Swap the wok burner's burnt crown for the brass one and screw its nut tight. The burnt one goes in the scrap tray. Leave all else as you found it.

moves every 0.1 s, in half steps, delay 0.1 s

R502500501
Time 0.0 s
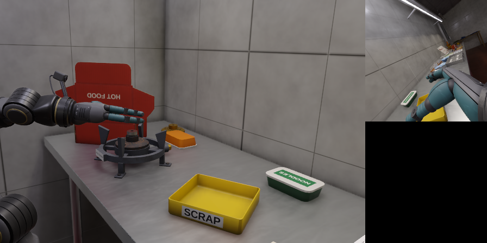C514 R474539415574522564567492426081t513490603i518589604m503590605e351566416

R503502499499500502500
R505508492493498507500
R509518479482494517500e516480501
R512532463468488527500e528464501
R510546444454478537500e543452504
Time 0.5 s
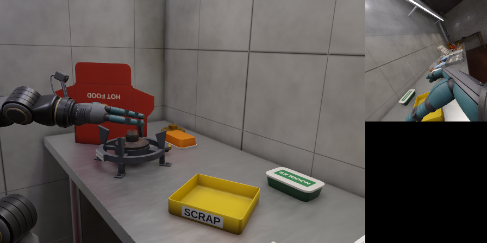C514 R475542412571531564569491428081t513490603i518589604m503590605e353564416

R501558429444468545500e555440500
R489566414439456549500e567434496
R471568405441446547500e575432492
R456564402444438542500e579436489
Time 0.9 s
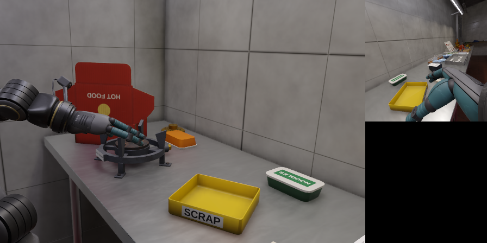C514 R473552400547564561584491446081t513490603i518589604m503590605e362555415

R444556406450434536500e579444485
R439546415460434529500e573452483
R442536428469442522500e564462482
R450524446478454515500e550472485
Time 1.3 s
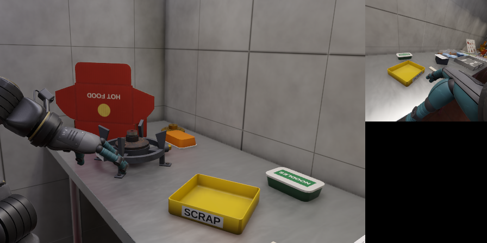C514 R463561386514583554598497478081t513490603i518589604m503590605e373547413

R465516465487468508500e533482490
R480508482492482505500
hold
hold
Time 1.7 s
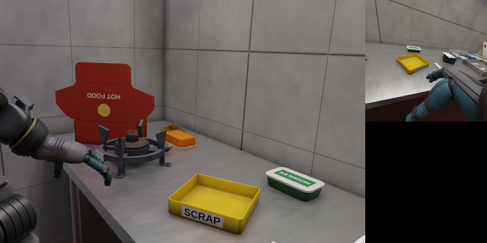C514 R458563381504586550600500492081t513490603i518589604m503590605e377544412

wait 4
R503498502
R505498503
hold
hold
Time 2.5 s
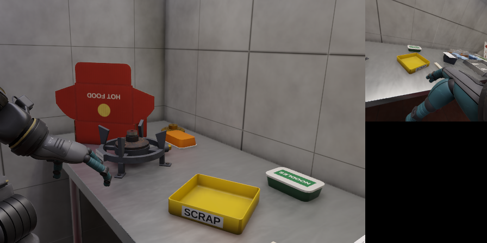C514 R458563382504587550600500492081t513490603i518589604m503590605e378544412

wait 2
R502500504
R509502508499498504500
R520504520495494511500e509496487
R535504535492490519500e516492475
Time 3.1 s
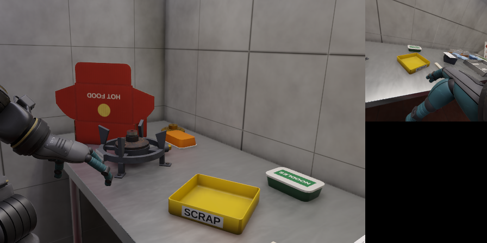C514 R460563383500587549600503494081t513490603i518589604m503590605e378544411

R550506552487488527500e525488466
R563506572481484533500e536484459
R574506596473482535500e548482460
R579502621466480533500e558482462
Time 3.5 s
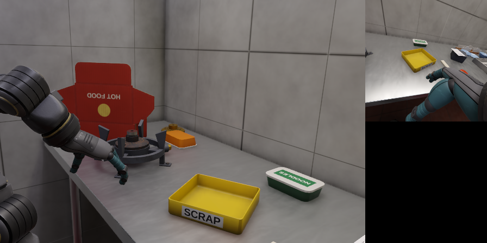C514 R467564391484590541598517500081t513490603i518589604m503590605e383542406

R580498648459480526500e569484468
R575494674456480516500e575484477
R565488700456480505500e578488491
R545484723458478494500e577490507
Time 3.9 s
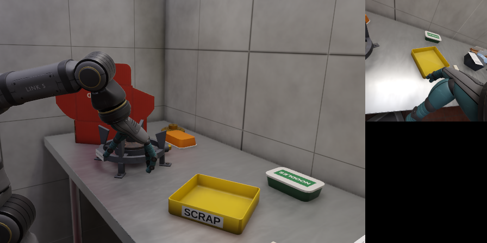C514 R478564414470594518595530505081t513490603i518589604m503590605e394539401

R522478741463478483500e574494522
R494474750471478474500e564496534
R469472748483478467500e553500544
R444472736493478467500
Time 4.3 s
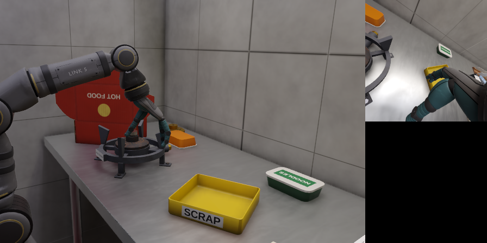C514 R480560451479598497597522511081t513490603i518589604m503590605e405538406

R426472715502478468500
R419474686507480471500
R420478651510484478500
R433482614509486482500
